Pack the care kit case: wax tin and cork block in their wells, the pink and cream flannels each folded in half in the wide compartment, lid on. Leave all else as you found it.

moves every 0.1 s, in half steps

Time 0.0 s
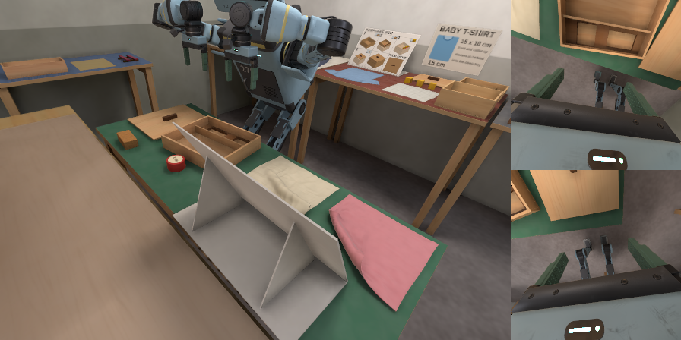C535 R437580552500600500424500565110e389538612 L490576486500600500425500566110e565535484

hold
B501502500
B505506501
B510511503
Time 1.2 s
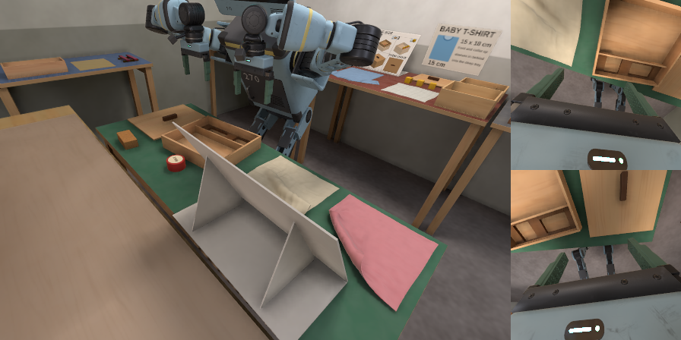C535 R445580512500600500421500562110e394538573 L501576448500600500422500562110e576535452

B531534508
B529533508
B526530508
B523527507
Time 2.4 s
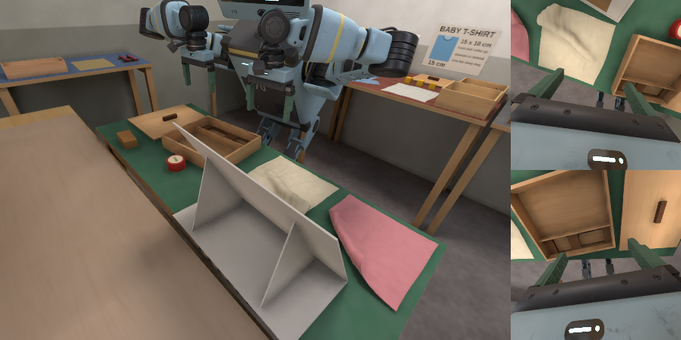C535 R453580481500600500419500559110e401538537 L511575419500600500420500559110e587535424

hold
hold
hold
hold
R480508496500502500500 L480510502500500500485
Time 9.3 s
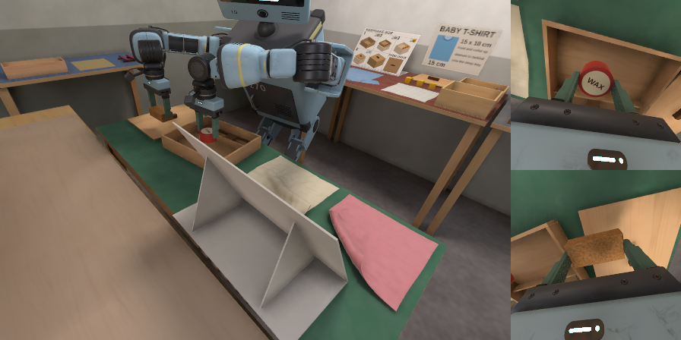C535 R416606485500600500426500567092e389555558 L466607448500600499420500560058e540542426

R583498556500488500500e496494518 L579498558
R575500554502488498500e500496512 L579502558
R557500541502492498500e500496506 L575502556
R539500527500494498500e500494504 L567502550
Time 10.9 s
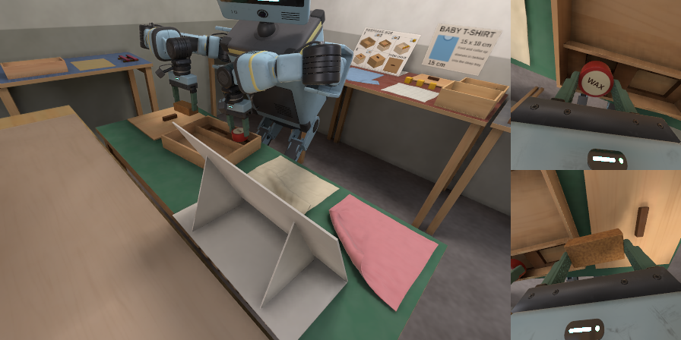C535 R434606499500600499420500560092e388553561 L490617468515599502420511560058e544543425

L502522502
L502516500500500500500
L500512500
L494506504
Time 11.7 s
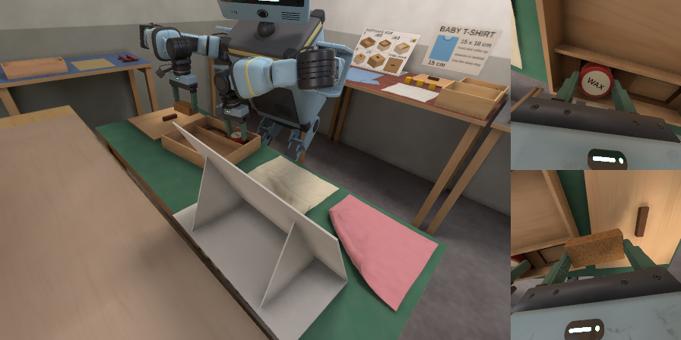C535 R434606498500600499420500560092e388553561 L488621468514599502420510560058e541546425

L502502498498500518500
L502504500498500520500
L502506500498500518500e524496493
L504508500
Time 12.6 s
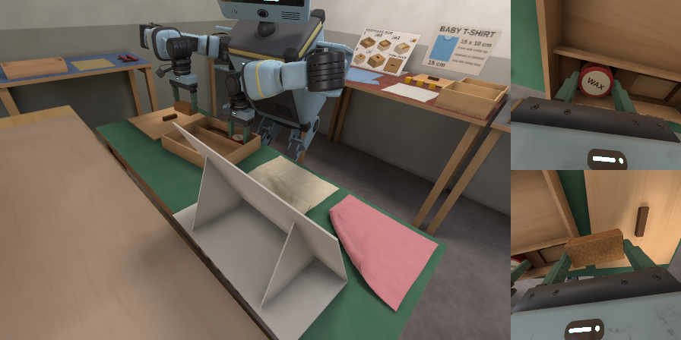C535 R434606499500600499420500560092e388553561 L489623468500600500420500560058e547546423

L502508500500500500513
hold
hold
hold
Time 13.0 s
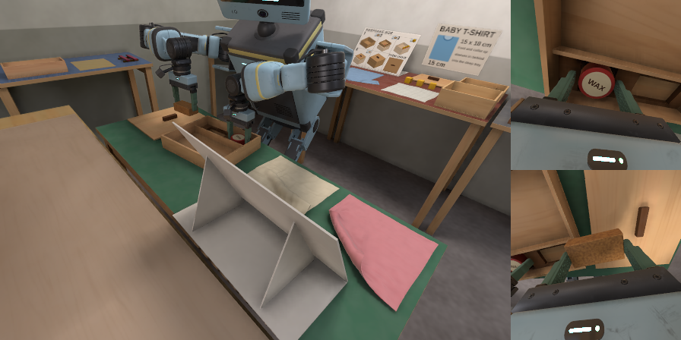C535 R434606498500600499420500560092e388553561 L489624468500600500420500560071e547546422

R508500496 L500488500
R524500489 L498468500
R542502481 L500448498500498500495
R561502475 L504436494500494500500e522458505
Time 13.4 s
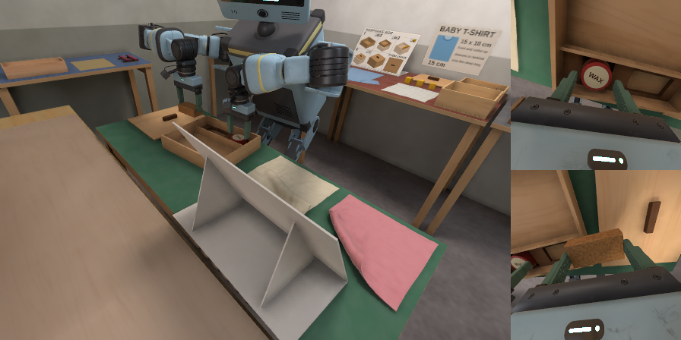C535 R441606496500600500420500560092e389553556 L489616467500600500419500559066e549543423

R573504470 L508438488500484500495
R577504466 L513454478500474500500
R577504466502500500500e536492419 L519470468500468500495
R571504470e538490427 L523484465500466500500
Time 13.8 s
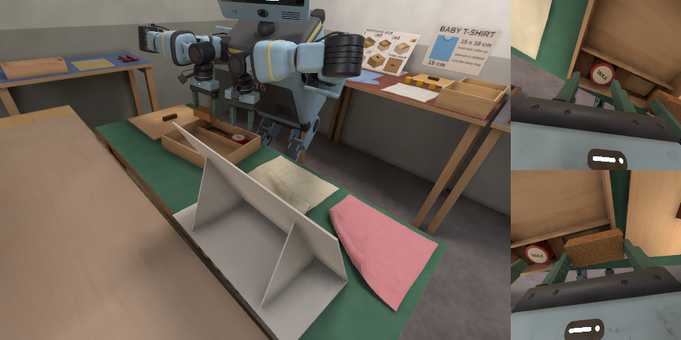C535 R458607488500600501420499560092e396551538 L492607462500600500409500541056e556537423

R555508477e533494445 L525492463500466500495
R534514487 L525494461500466500500
R516512492 L525492461500464500495
R504506498 L525492461500466500500
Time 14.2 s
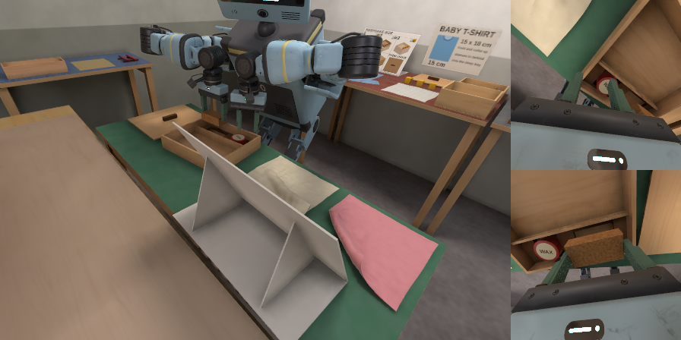C535 R465609486500600501420500560092e401551530 L498605453499600500401499515046e566537422

R500502500 L527494459500466498495
L527494459500466498500
L525494459500466500500e544498501
L525494461500466500500e540496503
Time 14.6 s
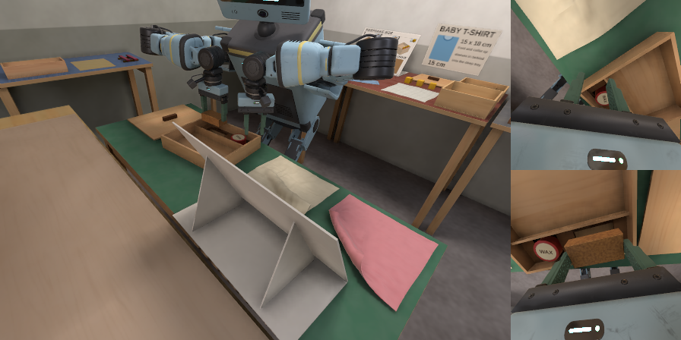C535 R465609486500600500420500560092e401551530 L504604444500600500401500489041e576537421

L527494461500466500500
L527494461500466500500
L523494463500470500500
L517494470498476500500
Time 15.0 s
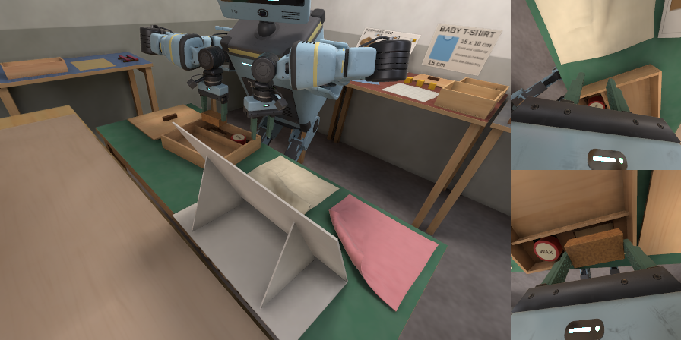C535 R465609486500600500420500560092e401551530 L509602436499600500406499465041e584538422

L512496480498484498500
L506498490500492498500
hold
hold
hold
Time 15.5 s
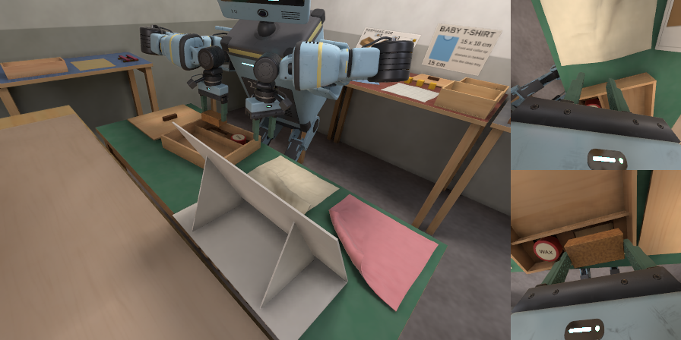C535 R465609486500600500420500560092e401551530 L510602434500600500408500460041e586538422

R500514500510498498500
R500528502520498496500
R500534502524498497500
R500532502524498499500
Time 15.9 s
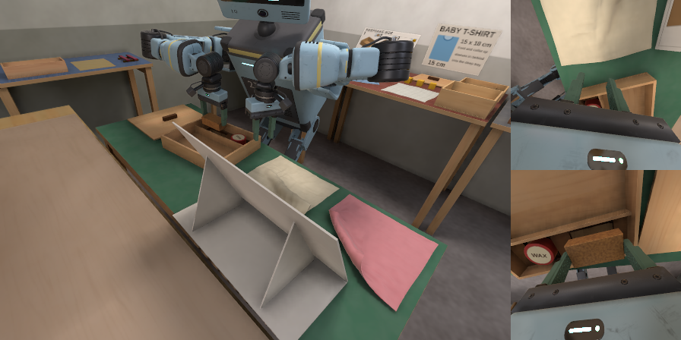C535 R465614486502599513419494558092e402555527 L510602434500600500408500460041e586538422

R500526502516500498500
R500520502
R500516502
R500516500
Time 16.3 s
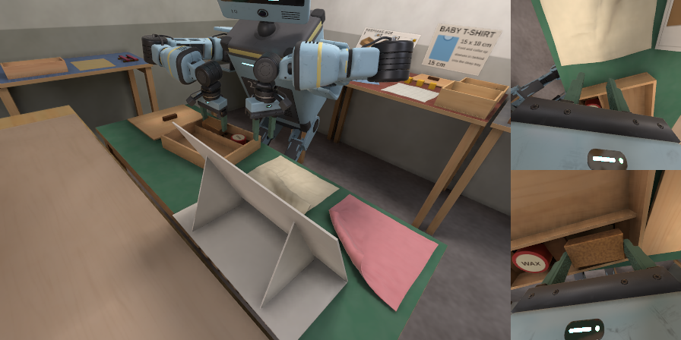C535 R465619486502598520419490558092e403558525 L510602434500600500408500460041e586538422

R504510494
R508502490
R504500490498500500500
R496500492496500502500
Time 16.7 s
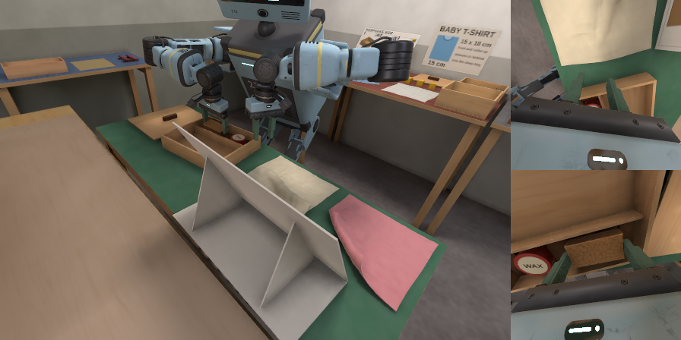C535 R466620485502598519419491558092e404559523 L510602434500600500408500460041e586538422

R496504496488500502500
R500506502480500504500
R500510504474500503500
R500512504476500503500
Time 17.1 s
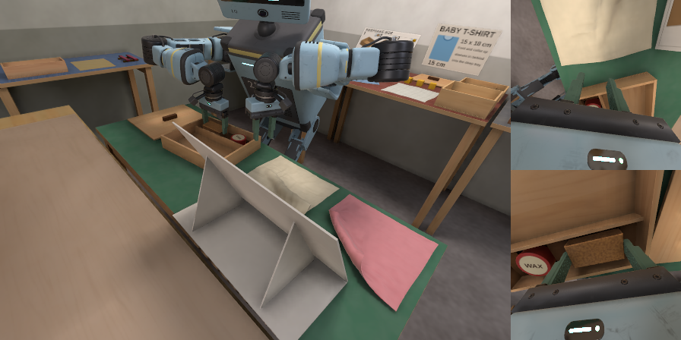C535 R465622485500600506419497559092e402559526 L510602434500600500408500460041e586538422

R500512504486500502500
R500510502
R498508502
R500508502e502496498
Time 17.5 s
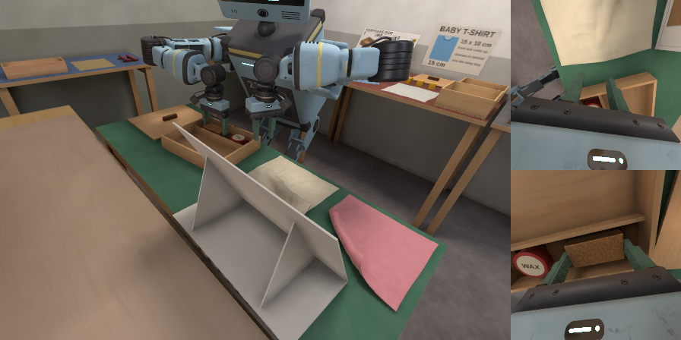C535 R465624485499600499419500559092e401560528 L510602434500600500408500460041e586538422

hold
hold
L500500500
hold
R498508502500500500513
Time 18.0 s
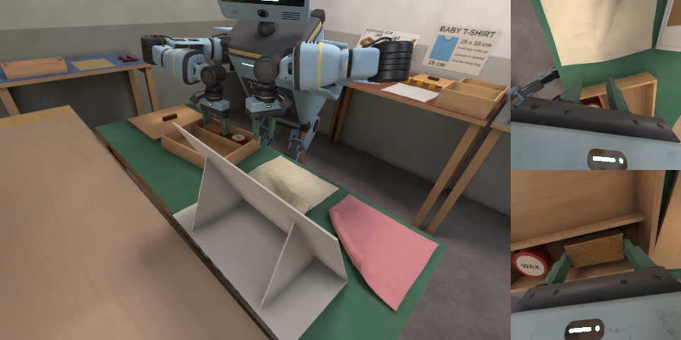C535 R465624485499600499419500559092e401559528 L510602434500600500408500460041e586538422

hold
hold
hold
R502496500 L500500496
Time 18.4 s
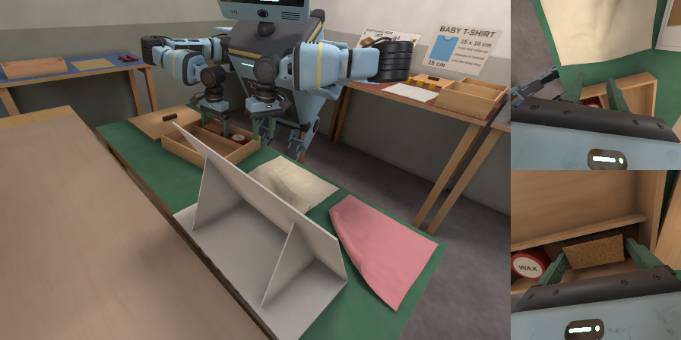C535 R465625486499600500419500559105e401560528 L510602434500600500408500460041e586538422

R502478500 L502504482502498502500
R500456498500500500495 L505510462504498504500
R502442496500506500500 L505514440508498504500e518516498
R504440494500514500495 L508516422510498504500e516518498
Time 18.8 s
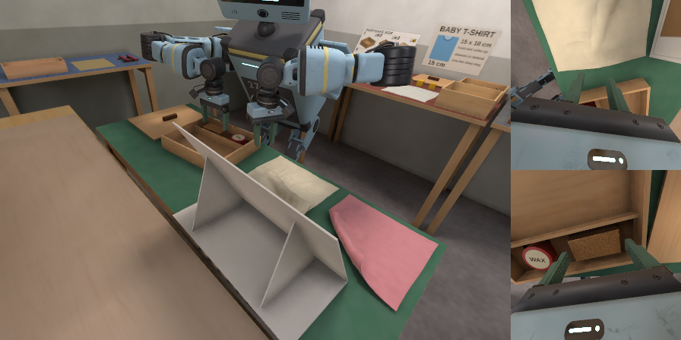C535 R465616485499600499420500560100e401555528 L511604426498600504409500459041e589541422

R508456492500522498500 L510518412510498504500e510524496
R510474488500532496495 L510520410510500504500e506528494
R512488482500536496500 L508518414510500506500e496522494
R514496480498536496495 L508516422510498504500e494514496
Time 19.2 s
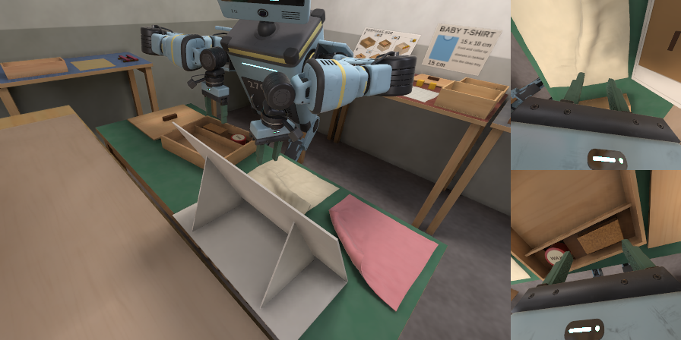C535 R467610483501600499435501576090e403551527 L513608407494599512409500458041e590546421

R516500480498534496500 L507512440506498502500
R514500480500534496495 L503506462502498502500
R514502480500536496500 L502504482500500502500
R516500480498536496495 L500502494
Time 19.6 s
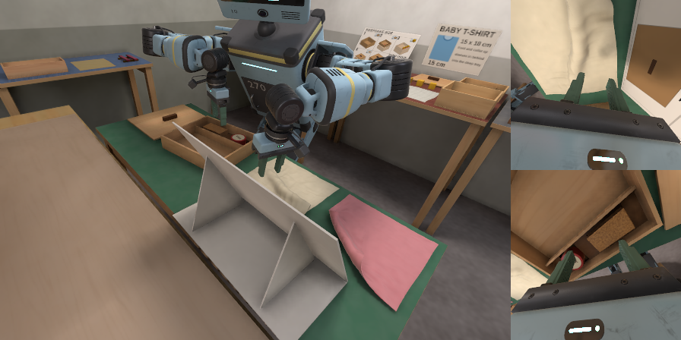C535 R471610478504600498458503591080e405551524 L514609398492598516410500457041e589548420

R516500480498536496500 L500500500500500500500
R514500480500534496495
R514500480500534496500
R516500480498536496495e510494486
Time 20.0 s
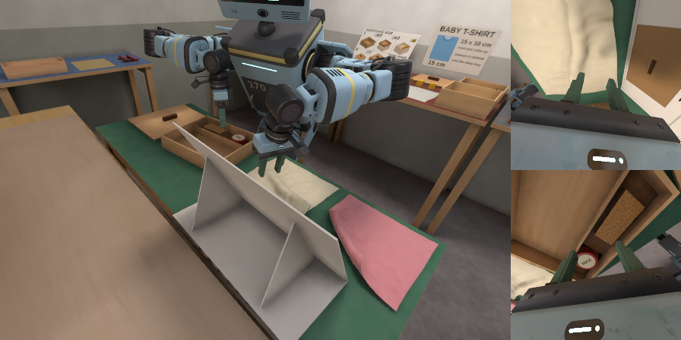C535 R474610474506600497484504599070e408552521 L514609398492598516410500457041e588548420

R517500478498536496500e514492486 L500500500
R514498480500534496495
R516498480500534496500
R517500478498536496495
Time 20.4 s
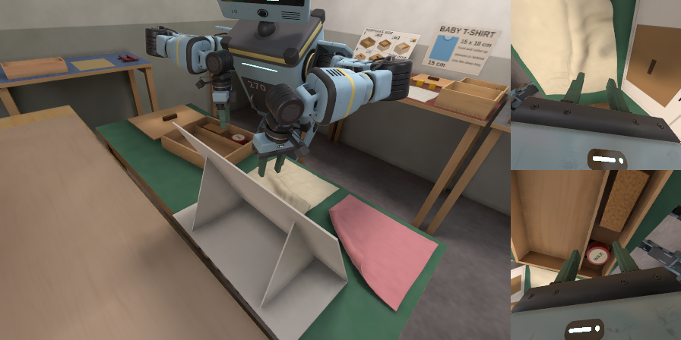C535 R478609469508600495512504599060e411550518 L514609398492598515410500457041e588548420

R515500478498536496500
R514500480500534496495
R514500480500534496500
R517500478498536498495
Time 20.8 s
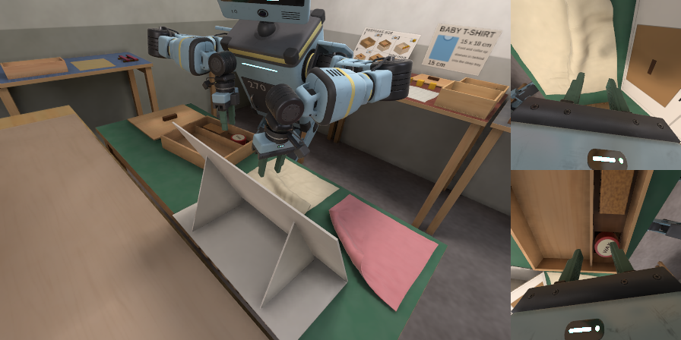C535 R481609465509599492539504592050e414550515 L514609398492598516410500457041e588548420

R516500480498536498500
R514500480498536496495
R514500480498534496500e516492488
R514500480500534496500e518492486
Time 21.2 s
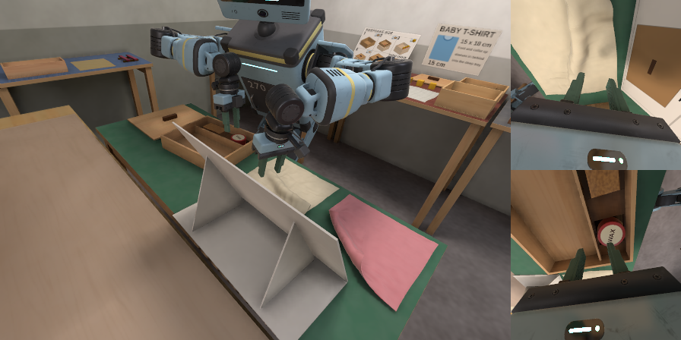C535 R485609460508599489562504578040e417549512 L514610398492598515410500457041e588548420

R515500478500536496500e516494488
R515500478498536496500
R514500480498534496500
R514498480498534496500
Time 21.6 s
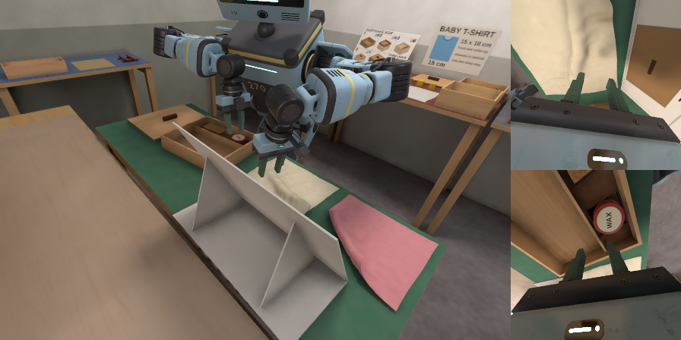C535 R488609456508599486581502558040e421548509 L514609397492598515410500457041e589549420

R512500482500530496500
R510500486500522498500
R504500494500512498500
hold
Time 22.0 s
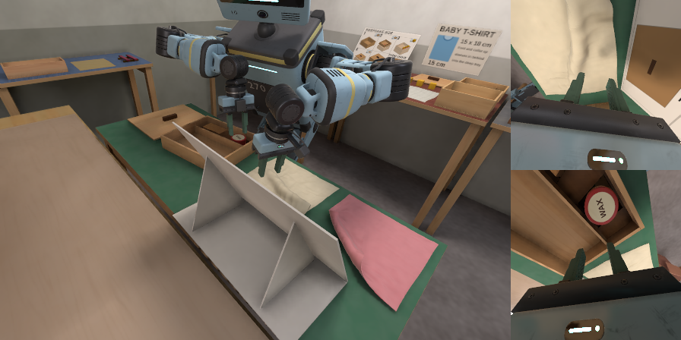C535 R490609453507599485590500543040e424548507 L514609397492598516410500457041e589549420

R500500500500500500500
hold
hold
B501503503
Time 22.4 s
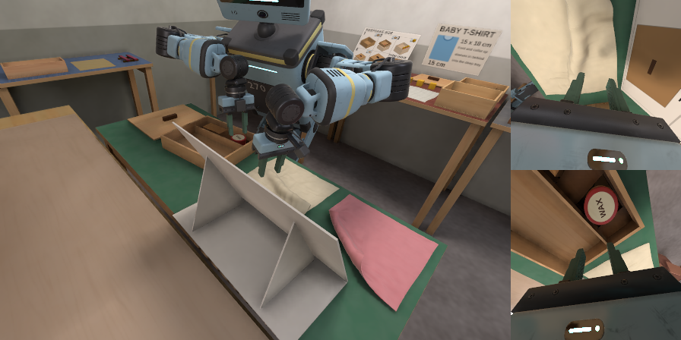C535 R490609453507599485590500543040e424548507 L514610398492598516410500457041e589549420

B503508508
B506514514
B508519519
B509524524
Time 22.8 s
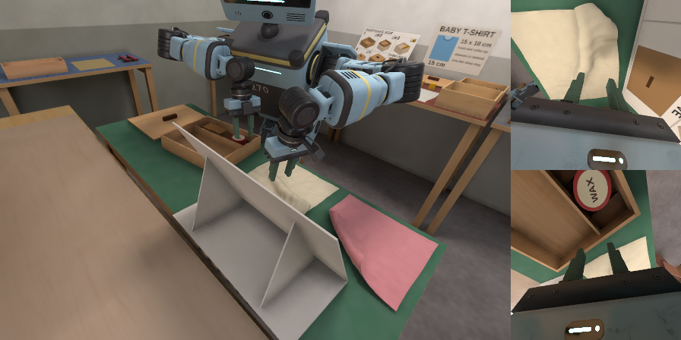C535 R497609446508599485588500547040e429548498 L523609392492599515411500454041e597549417

B511528528
B512531532
B513533534
B513535536
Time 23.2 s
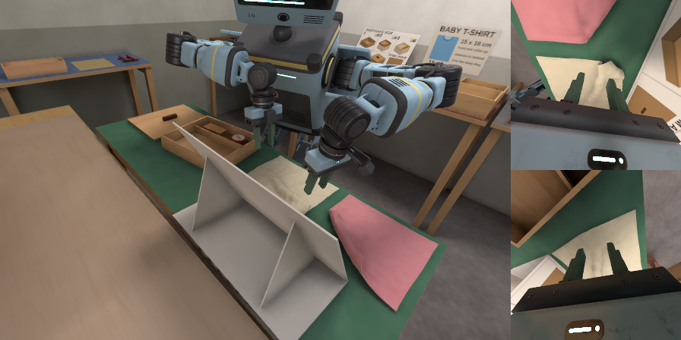C535 R516609431509599486583500555040e443548476 L547610380490598514416500446041e618549412

B514535536
B514535536
B513534535
B512532532
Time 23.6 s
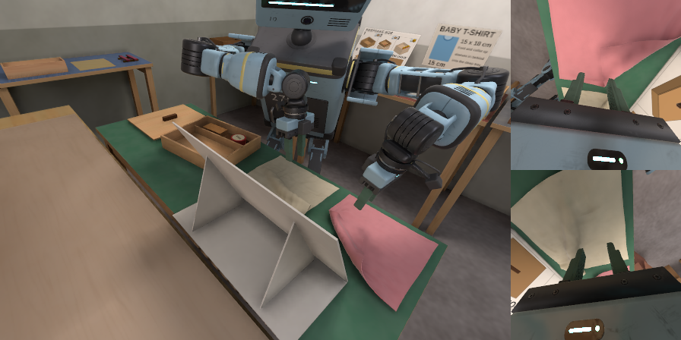C535 R539609416511599487577500564040e461548452 L576610368489598513423500437041e642549408

B511528529
B510525526
B508520521
B506515515
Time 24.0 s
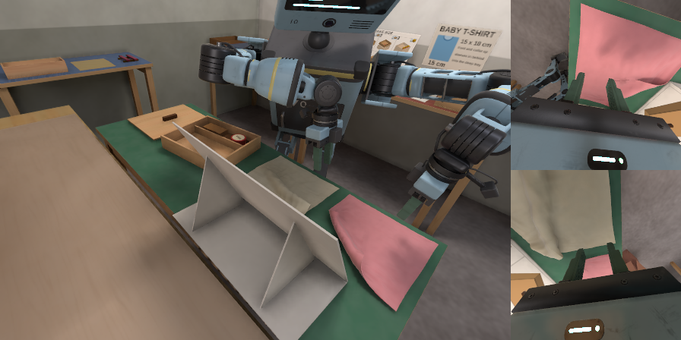C535 R557609407512599488571500570040e476548437 L597610362488598512428500431041e660549408

B504510510
B502505505
hold
hold
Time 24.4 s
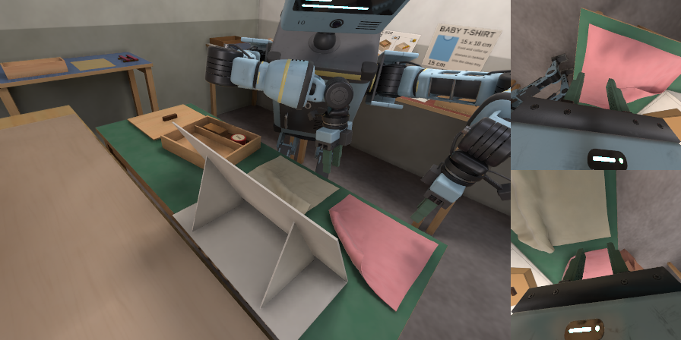C535 R561609405512599488570500571040e480548433 L602610361487598512429500429041e665549407

hold
hold
hold
R496500482 L496500482
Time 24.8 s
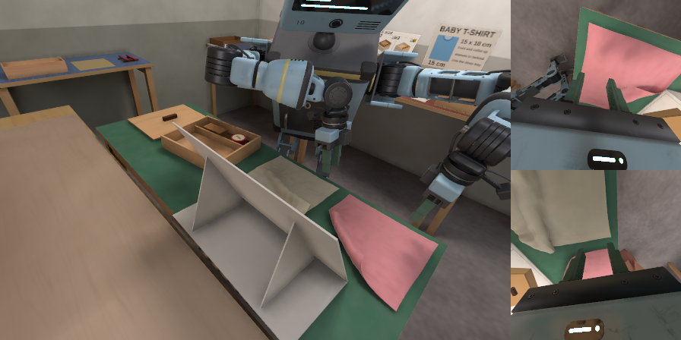C535 R561609405512599488570500571040e480548434 L602610361488598512429500429041e664549407

R493500460 L493500460
R490502438 L490500438
R486500422 L488500422
R484500418 L488502418
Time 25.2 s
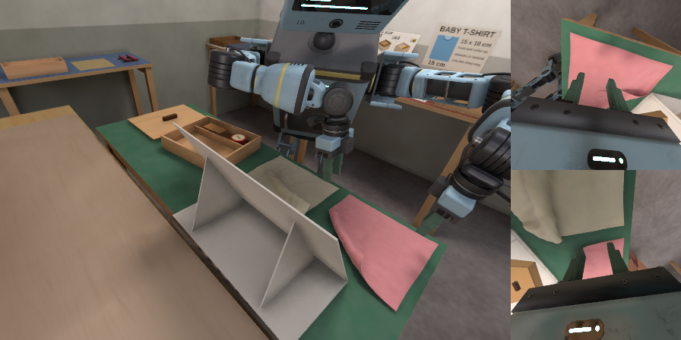C535 R559609392512599488570500571040e482551432 L600609348487598512429500429041e655550402

R486504426 L488504424
R491510448 L491508446
R497514470 L495514470
R498512488 L500512486
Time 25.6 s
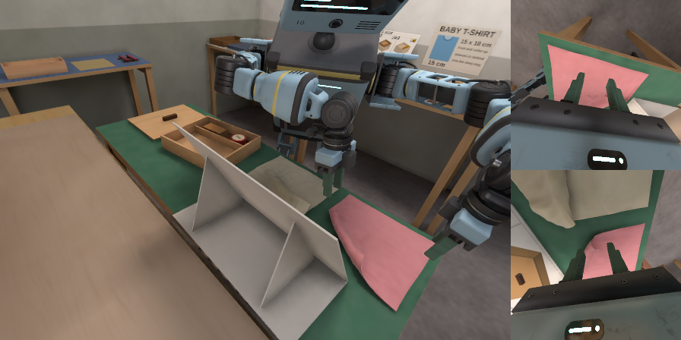C535 R556611380512599489570500571040e486554431 L598611336487598513429500429041e642554397

R500504496 L500504494
hold
R500500500
hold
hold
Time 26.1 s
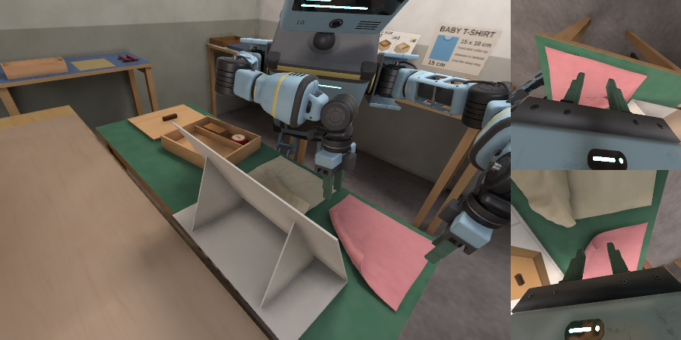C535 R556612379512599488570500571040e487554431 L598612336487598512429500429041e641554397

R488498514 L484506514498496496492
R473494527 L467512529494490492500
R459490543 L449516545492486490493e508480506
R451490557 L437518556490484488500e498472504
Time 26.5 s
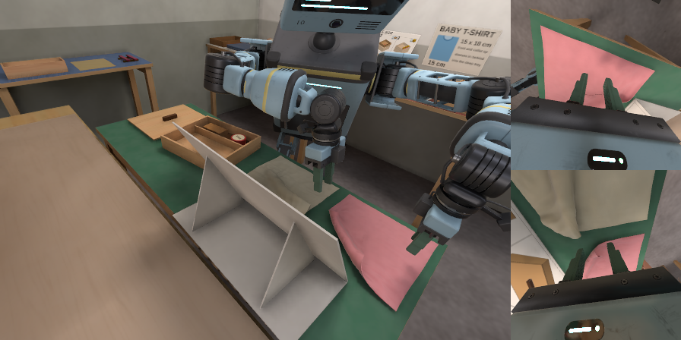C535 R550611387512598488570500571040e479553433 L590615343493600507435501424030e643552398

R442488563 L428522562490482486500
R440488565 L428522562488480486500
R444488561e429482536 L433524560488480486500
R451490555 L441526555490484488500
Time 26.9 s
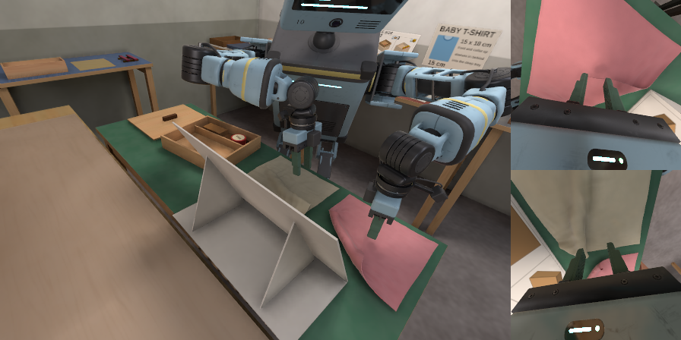C535 R537608400512598487570500571040e462550440 L574620357504600498447500415030e637547397

R463492541 L461538535494490492500
R475496525 L486546514
R490498512 L496540504
L500526500
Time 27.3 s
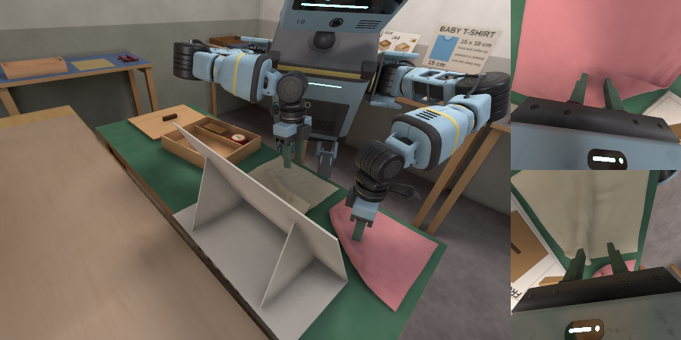C535 R533607405512598488570500571040e455548444 L571629360507600496450500414030e632549396

L500512500
R500500500
hold
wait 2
L500506500500498500492
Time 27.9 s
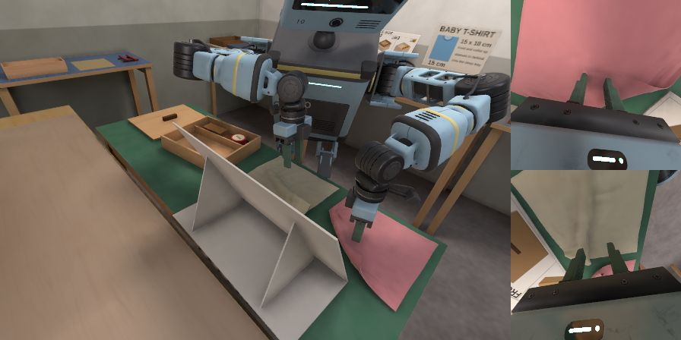C535 R533607405512599488570500571040e456548444 L571629360506600496450500414030e632550396

hold
L500506500500500500492
hold
L500506498500500500493
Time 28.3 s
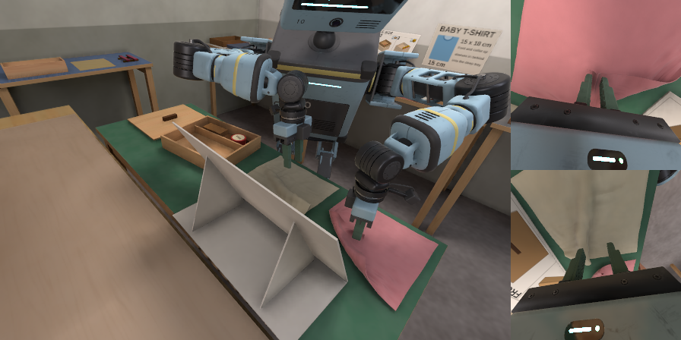C535 R533607405512599488570500571040e456548444 L571629360506600496450500413009e632550396

hold
L502506498500500500497
hold
L502506498500500500497
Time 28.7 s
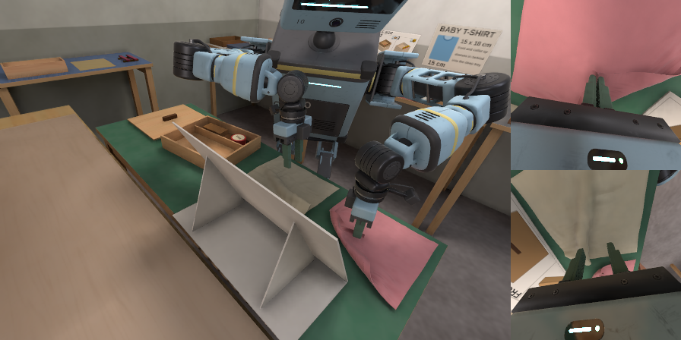C535 R533607405512599488570500571040e456548444 L571629360506600496450500413002e632550396

hold
L500502498
L496488498
L490470498
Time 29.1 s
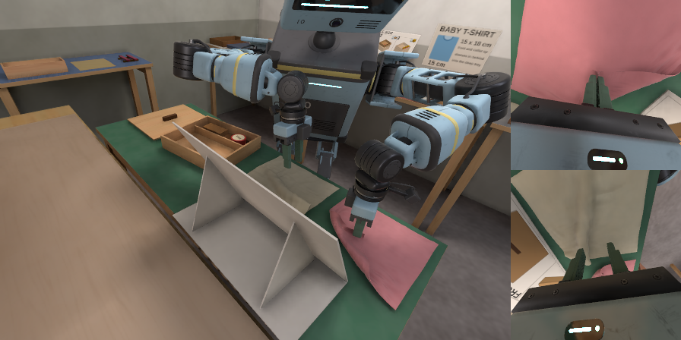C535 R533607405512599488570500571040e456548444 L570627360506600496450500413002e632550396

L482454498500500498500
L472450497498500496500
L456466497494500490500
L442488495492500486500
